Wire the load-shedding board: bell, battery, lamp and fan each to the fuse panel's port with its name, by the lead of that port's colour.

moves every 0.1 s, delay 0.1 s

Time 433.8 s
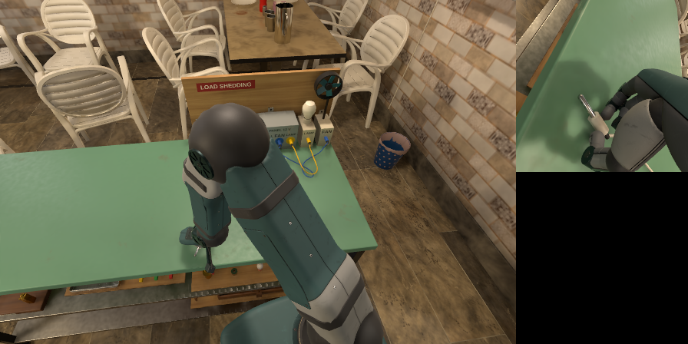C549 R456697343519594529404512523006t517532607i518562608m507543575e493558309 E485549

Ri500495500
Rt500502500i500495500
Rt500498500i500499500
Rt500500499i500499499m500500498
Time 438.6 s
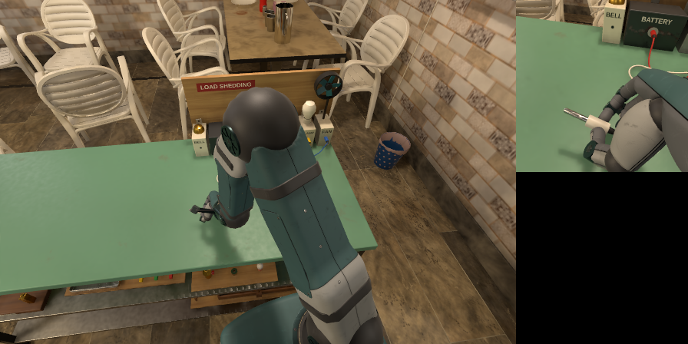C549 R455684364442581496509511599002t518534606i518557608m507544564e502557316 E485549

R496491529487519508500t500505498i501494497
R496492529487519508500t500506497i501493496
R495493528487519508500t501508496i502492496
R495494529488519508500t501509495i502491495
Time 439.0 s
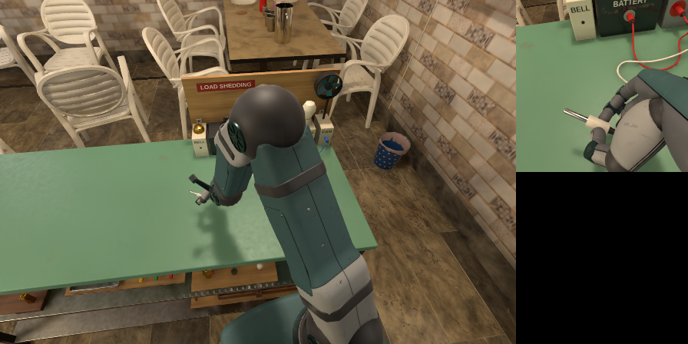C549 R452680378430572499535536587002t518534606i519557607m507545563e504557317 E485549

R496494529488520508500t501510495i502490495
R496496529488520507500t501511494i502489494
R495497528488520507500
R494497528488520507500t501513494i500488493
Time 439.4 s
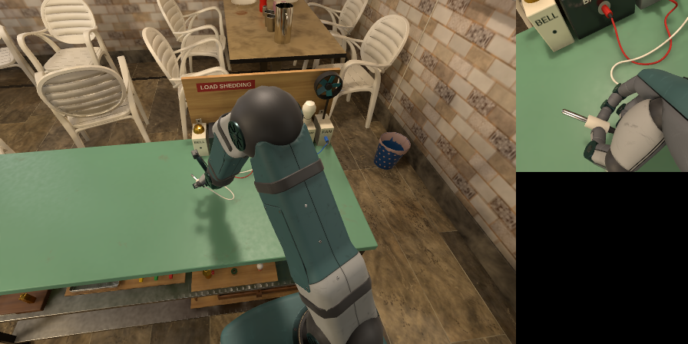C549 R449678390424564508552554565002t518534606i523556607m507545563e504560320 E485549

R494498528489521507500
R495499529489521506500
R495500529489521506500
R494501529489521505500t505513493
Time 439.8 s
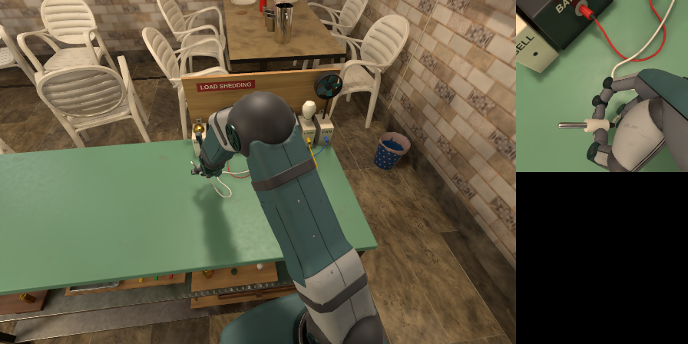C549 R446677401422560519562567541000t515535606i527554607m507545563e502563324 E485549

R493502529490521505500
R493507531492517504500
R494513532495513503500t506513493i494489493
R495517529498508502500
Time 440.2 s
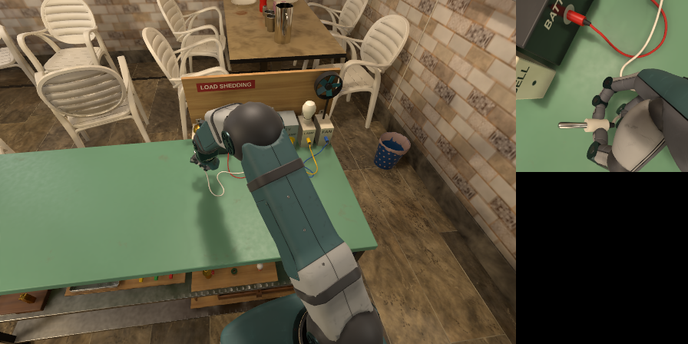C549 R443679414426558532565575513000t515535606i527555607m507545563e499572330 E485549

R497516525
R498512518500501500500
R499509512500501500500t504511494i498489494
Rt504510494i498490494
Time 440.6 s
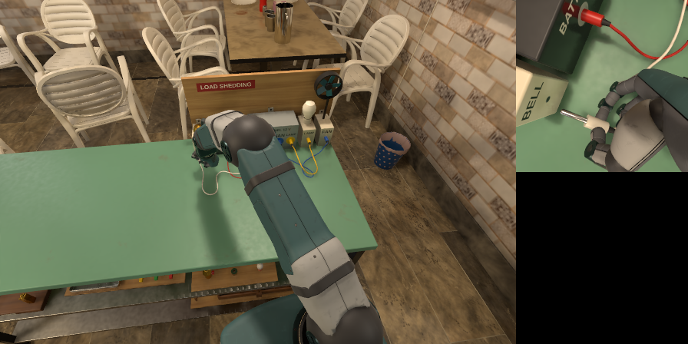C549 R442686424427558535565576508002t518534607i521556608m507545563e497584337 E485549

R501501502t502506497i498494497m500500499
Ri501496498
hold
hold
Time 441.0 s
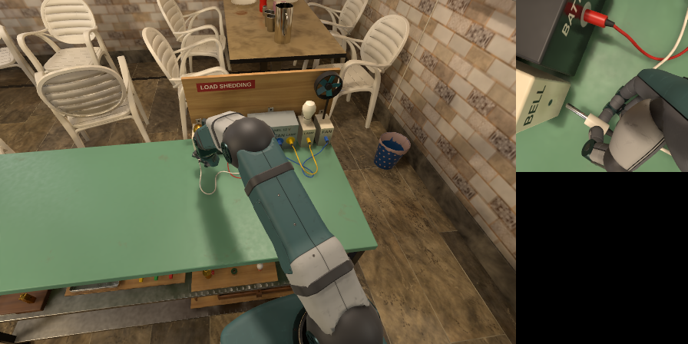C549 R442686425427558536565576508003t520534606i518557608m507545562e497584337 E485549

R500500500500497498500
R501500501501493497500
R501501503501491496500
R501501504501490495500
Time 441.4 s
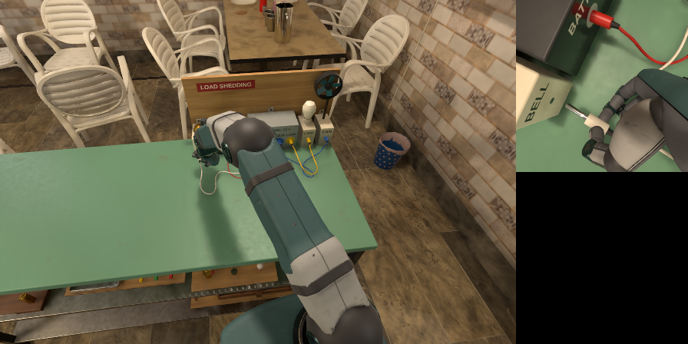C549 R442686425426560532566574513003t520534606i519557608m507545562e497585338 E485549

R500501506500493497500
R500500507500497498500
R499500507
R499500505
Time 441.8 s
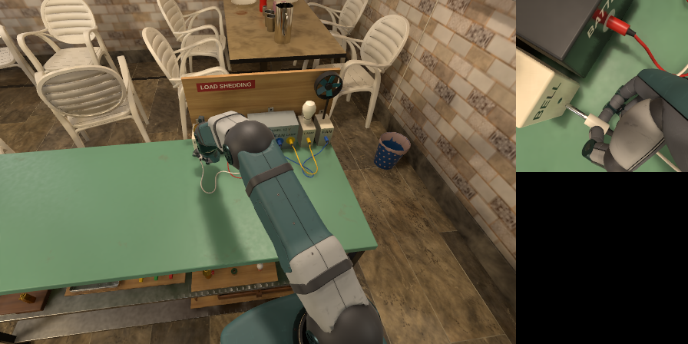C549 R442687428427563525568571519003t520534606i519557608m507545562e497588339 E485549

R500500505t499506497i501494497m500500501
R500500505
R499500507
R499500508
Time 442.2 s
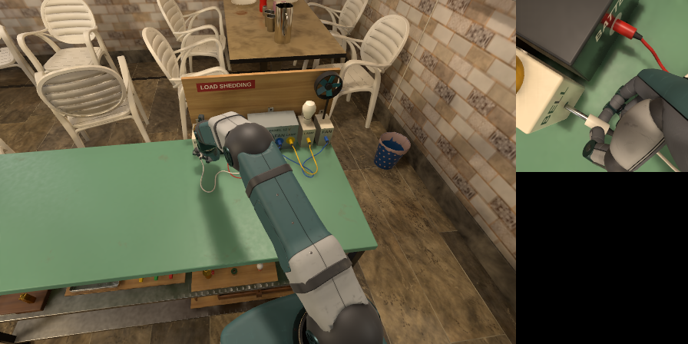C549 R442687430427563526568571519003t519534606i518557608m507545563e497590340 E485549

R500500506
R500499503
hold
hold
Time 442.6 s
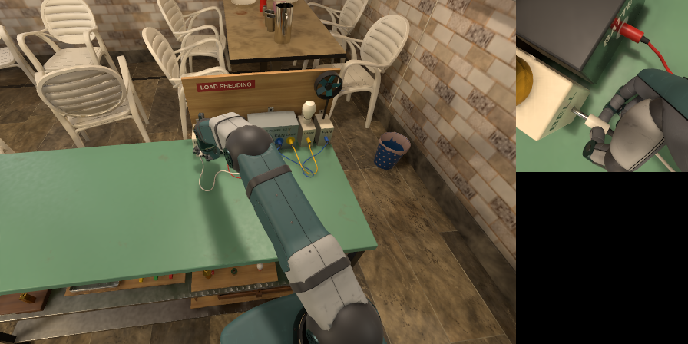C549 R441687432427563526568571519003t519534606i518557608m507545563e497592341 E485549

R500500504t500507497i502493496
R499500507t500509496i502491495
R499500508t500510495i502490494
R499500508t501512494i501488493
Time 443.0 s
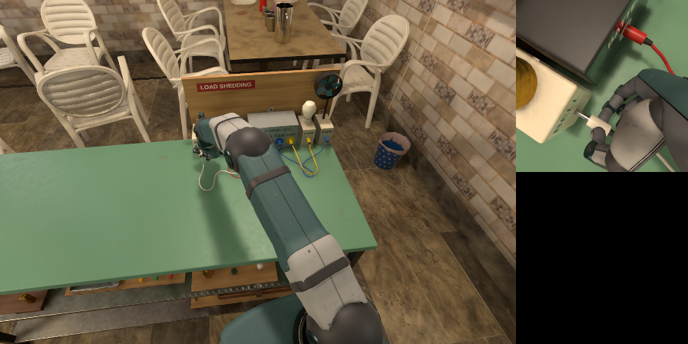C549 R441687434427563526568571519002t517534606i519557608m507545563e497594342 E485549

R499500508t503514494i502486492
R499500507t502511495i502489494
R499500503t501504498i501496498
R499500500t500499500i500501500
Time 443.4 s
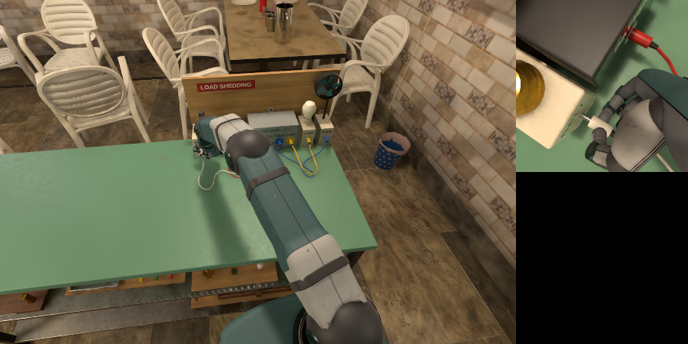C549 R441687435427564526568571519002t517534606i520557608m507545563e497596343 E485549

R500500499t500496501i499503500
R500501498t500496500i500504500
R500501494
R501500491
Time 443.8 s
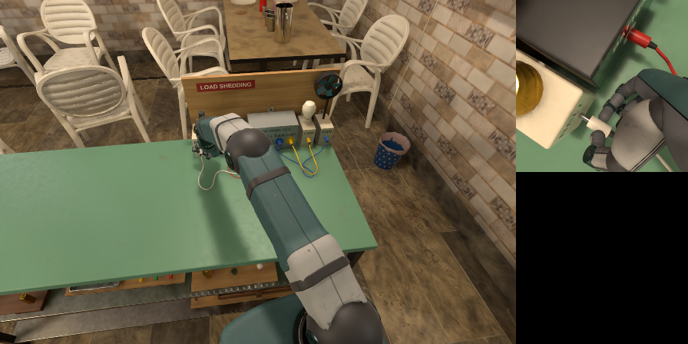C549 R441687434427563526568571519008t517530606i519561608m507545563e497595342 E485549

R501499490
R501500491t501505501i500495500m499499511
R500500494
Ri500495500m500499509
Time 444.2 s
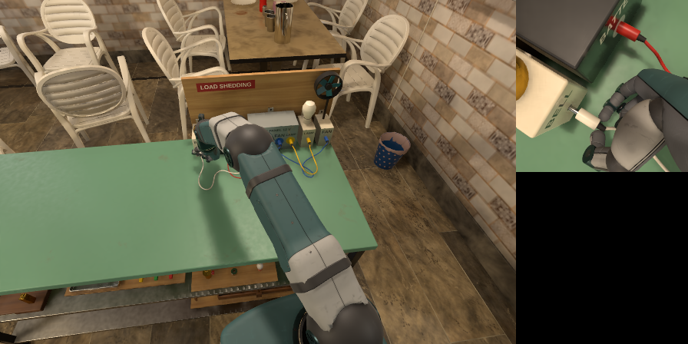C549 R442687430427563526568571519003t518533607i519558608m506544571e497590340 E485549

R500500500t500503500i500495500
Rt500502499i500495499m500500501
R500500503t500499499i500499499
R500500505t501506496i502492495m500500499
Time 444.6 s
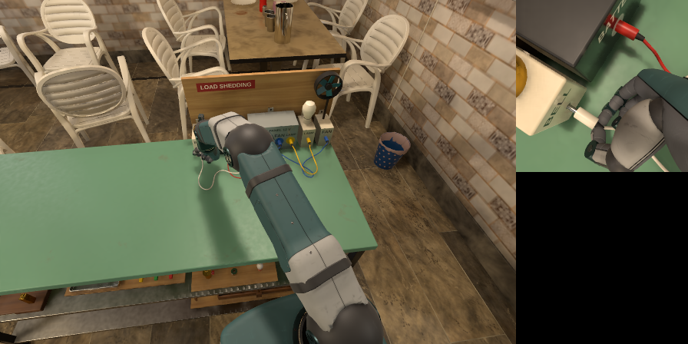C549 R442687430427563526568571519000t518535607i519555609m506543574e497590340 E485549

R499500507t502514492i503486491m500500497
R499499509t503520488i504481487
R499498511m500500497
R498498513m500500497
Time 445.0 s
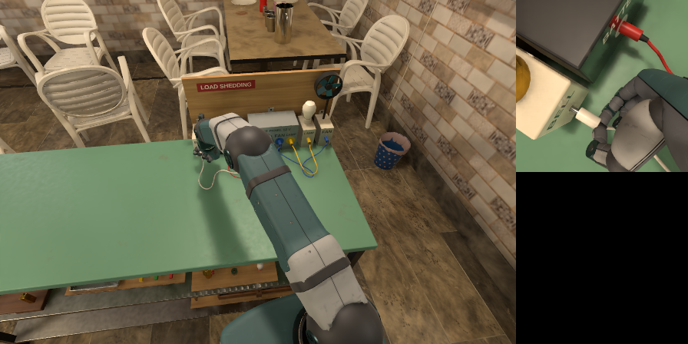C549 R442687432427564525568571519000t517536606i519553607m506543571e497592342 E485549

R498497515m500500497
R498497518m500500497
hold
Rt503519489i504483489m500500497
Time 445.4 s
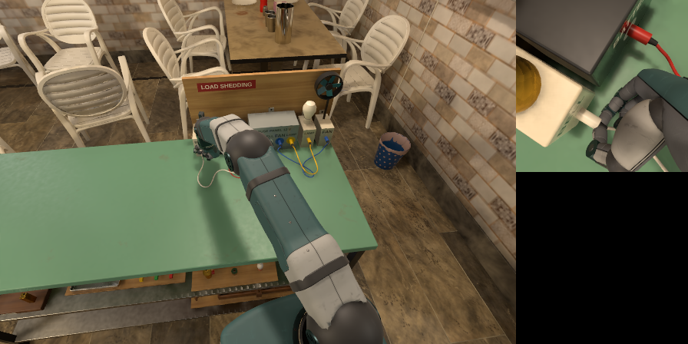C549 R441688435427564525569571518000t517536605i519553607m506543568e497596343 E485549

R500497509
Rm500500497
hold
R500497505t502513493i502490492m500500501
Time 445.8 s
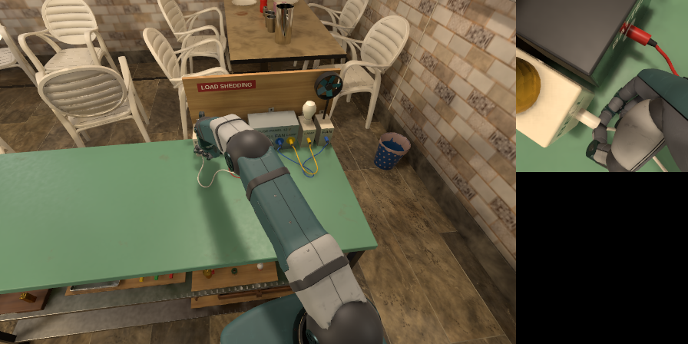C548 R442687435427564526569571518000t517536606i519552607m506544564e497596344 E485549

R501497501t501501499i500504498m500500505
R501498500t500491500i498514500m500498506
R500498500500499500500t500490500i498515500m500499507
Rt501490500i498512501m500501506
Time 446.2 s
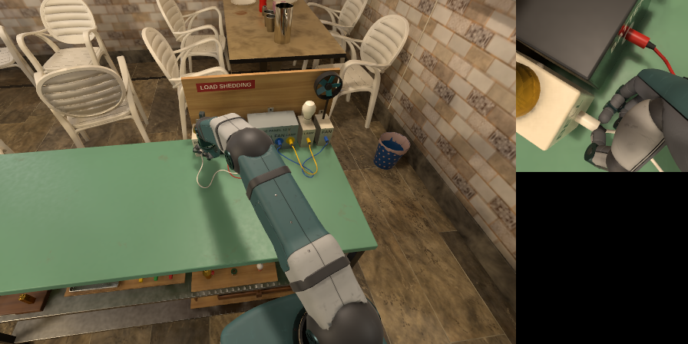C549 R442687434427563526568571519007t517530607i518561607m506542570e497594342 E485549

R498499499t500496500i499504500
R500497498t501500500
R503493497t500502500
R508488496500501500500
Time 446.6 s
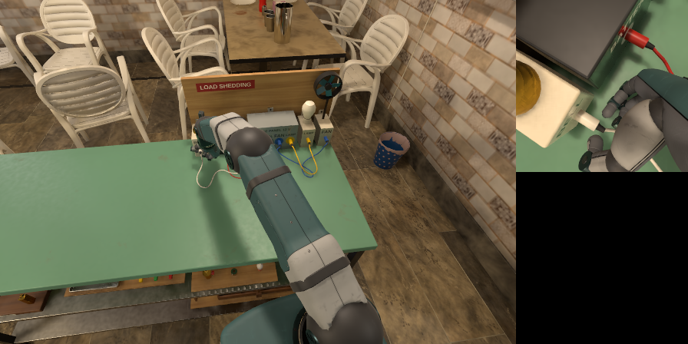C549 R442685433427563525568571519016t518525606i517569608m506544574e497592341 E485549

R511483495t499494500i499506500
R510474491t498486507i498517510
R509468485t497484511i498513510
R509466478t498489509i499511508
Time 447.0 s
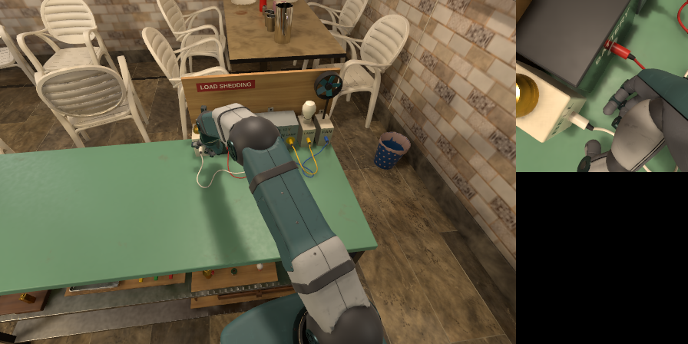C549 R446677430427563526568571519030t516517611i515580614m506544575e500585339 E485549

R511468473i500504503
R514472468t500497502
R517476464
R518478461
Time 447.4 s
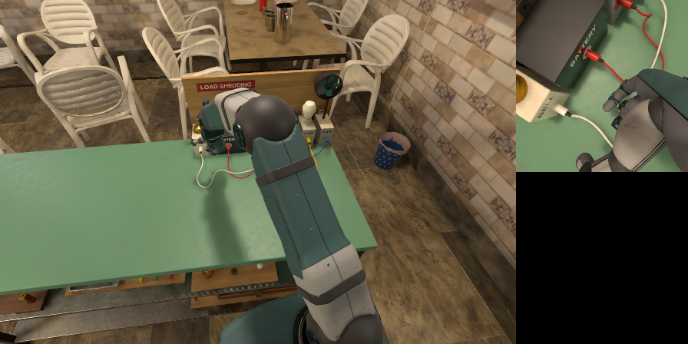C549 R451664418427563526568571519043t515508618i515586619m506544575e504569330 E485549

R518479461
R518479462
R519479462
R518479463500499500500
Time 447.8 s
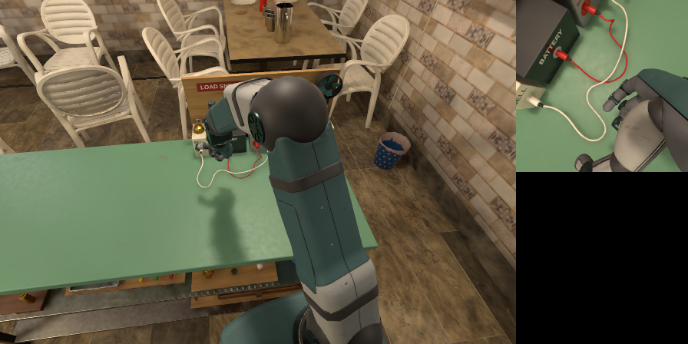C549 R459655402427563526568571519043t515507618i515586619m506544575e511554317 E485549

R517480464
R513485472
R509489481
R504495491
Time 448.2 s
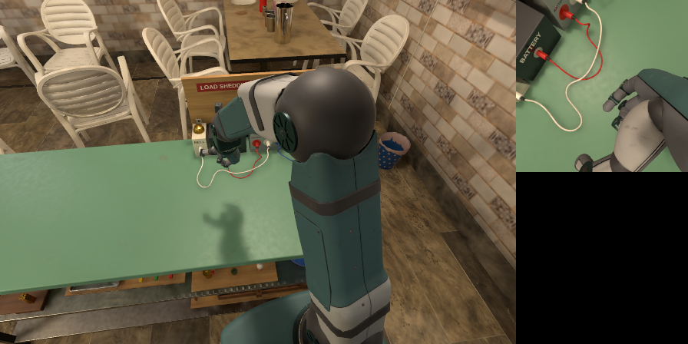C549 R466647388427563526568571520043t515507618i515586619m506544575e519544302 E485549

hold
R500500500
hold
R499500500
R493502498500498500500
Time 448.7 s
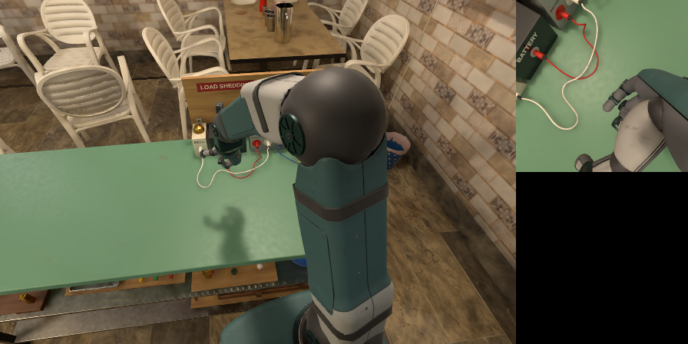C549 R467647387427563526568571519043t515507618i515586619m506544575e519543301 E485549

R484505495500496500500
R472509491500494500500
R462512488500492500500
R455515486500490500500
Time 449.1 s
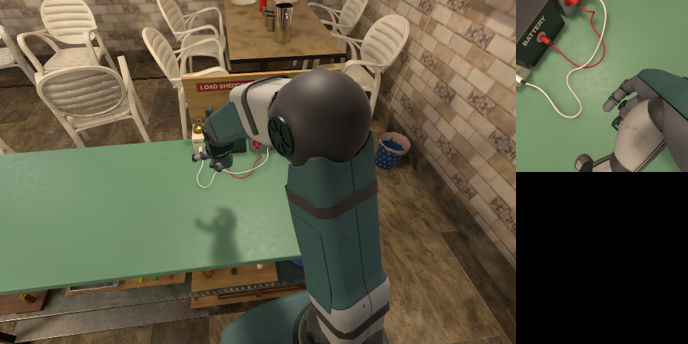C549 R456650384425563520566571525043t515507618i515586619m506544575e515545303 E485549

R451515485500490500500
R451515483500490500500
R451515483500490500500
R450515483500491500500
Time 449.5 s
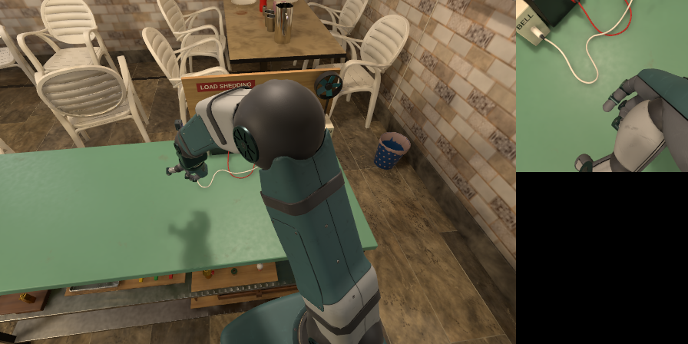C549 R438656378423564510563570533043t515507618i515586619m506544575e507549306 E485549

R450515483500491500500
R452515484500492500500
R457513485500493501500
R467510488500494501500
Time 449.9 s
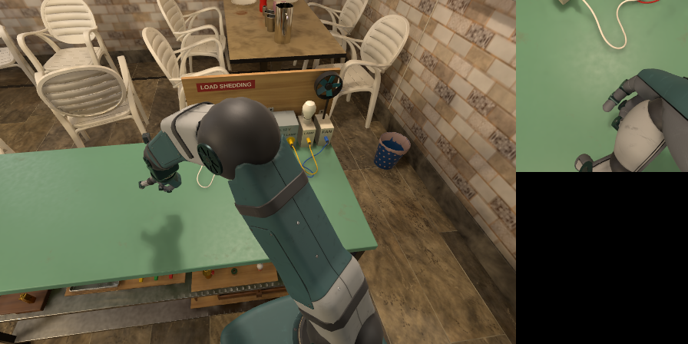C549 R416663370423564499558571541043t515507618i515586619m506544575e493558308 E485549

R478506492501496500500
R489503496
hold
R500499500500500500500
